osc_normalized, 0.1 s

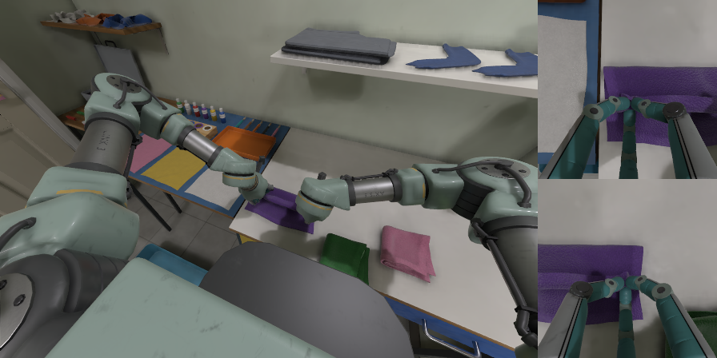R 456 20 791, 43 -1 -90, -46 -86 -21, 5, tips 0 -14 145, 9 1 147, -8 2 147. L 460 213 790, 43 -1 -90, 44 -87 22, 6, tips 0 15 145, 8 0 146, -9 -1 146. Base. Head 22 48. Camera 99 31 1321, 62 25 -75, 37 -93 0

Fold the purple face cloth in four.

[-0.010, 0.000, -0.006, -0.004, -0.014, 0.000, 0.76, 0.000, 0.000, 0.000, 0.000, 0.000, 0.000, 0.000, 0.000, 0.000, -0.010, 0.002, -0.005, 0.003, -0.014, 0.000, 0.81, 0.000, 0.000, 0.000, 0.000, 0.000, 0.000, 0.000, 0.000, 0.000, 0.000, 0.000, 0.000, 0.000, 0.000]
